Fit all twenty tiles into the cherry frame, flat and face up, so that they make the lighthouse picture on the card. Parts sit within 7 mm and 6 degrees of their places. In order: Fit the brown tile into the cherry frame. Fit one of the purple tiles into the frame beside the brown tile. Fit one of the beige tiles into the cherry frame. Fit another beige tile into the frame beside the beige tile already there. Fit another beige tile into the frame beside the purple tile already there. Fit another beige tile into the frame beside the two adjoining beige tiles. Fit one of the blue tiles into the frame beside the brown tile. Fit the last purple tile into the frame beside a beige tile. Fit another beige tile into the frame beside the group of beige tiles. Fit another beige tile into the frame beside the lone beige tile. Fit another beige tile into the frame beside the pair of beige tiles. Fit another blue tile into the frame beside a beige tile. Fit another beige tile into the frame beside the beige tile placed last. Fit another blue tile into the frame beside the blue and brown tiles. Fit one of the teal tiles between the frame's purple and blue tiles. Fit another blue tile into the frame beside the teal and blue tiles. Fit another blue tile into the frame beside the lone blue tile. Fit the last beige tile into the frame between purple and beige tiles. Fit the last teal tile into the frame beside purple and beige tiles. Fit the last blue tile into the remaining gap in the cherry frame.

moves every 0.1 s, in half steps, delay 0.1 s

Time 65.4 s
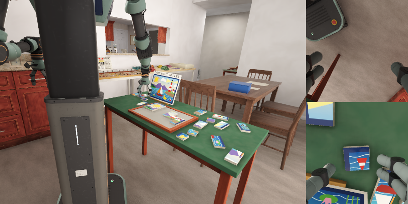C518 R486595579500600500412500548060t500460646i512537647m488537647e486506506 L334562489500600500403500524103t500561645i512441647m488441647e343512411

R500502498t500504500i500496500m500496500
R500522498t500505500i500495500m500495500
R500544498502502502500t500505500
R500542498t500505500i500495500m500495500
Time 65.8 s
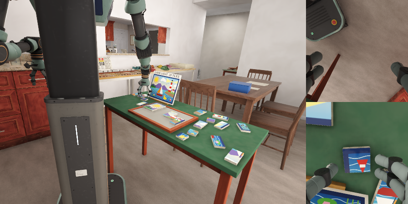C518 R486600579500600500413500549052t500464646i512533647m488533647e484504509 L334562489500600500403500524103t500561645i512441647m488441647e343512411

R500526498500500500500t500505500i500495500m500495500
R500510498t500505500i500495500m500495500
Rt500505500i500495500m500495500
R501500496t500502500i500499500m500499500
